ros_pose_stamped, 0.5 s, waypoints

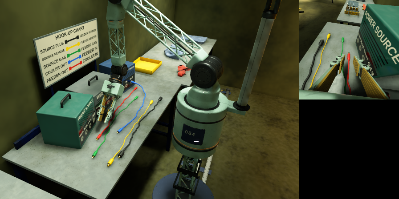R 174 -570 112, 66 1 -75, 2 -100 0, 38. Base. Camera 1152 140 1006, -79 -32 -53, -40 92 4
pose: {position: {x: 0.1743, y: -0.5697, z: 0.1120}, orientation: {x: -0.936, y: -0.007, z: -0.352, w: 0.003}}
gripper: {position: 0.0375}
base: {forward: 0.0000, left: 0.0000, turn_left: 0.000}

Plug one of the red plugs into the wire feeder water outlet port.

pose: {position: {x: 0.2137, y: -0.5663, z: 0.0958}, orientation: {x: -0.933, y: -0.052, z: -0.356, w: 0.018}}
